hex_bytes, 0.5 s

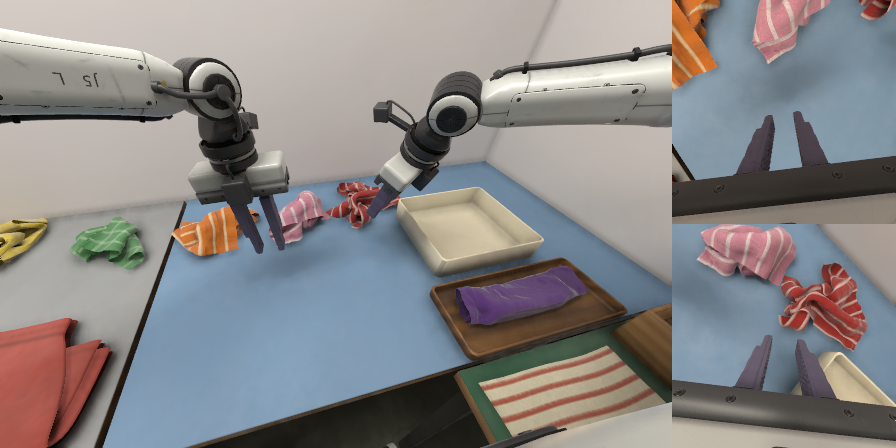R 95 331 429, -23 91 35, 66 -12 74, 36. L -124 329 312, 10 99 -1, 99 -10 10, 29. Base. Head -15 42. Camera 438, 0 67 74, 100 0 0

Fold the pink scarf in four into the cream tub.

A0A62AA1B6EE8EDBDBB869066118228C884B490C50800800800800800
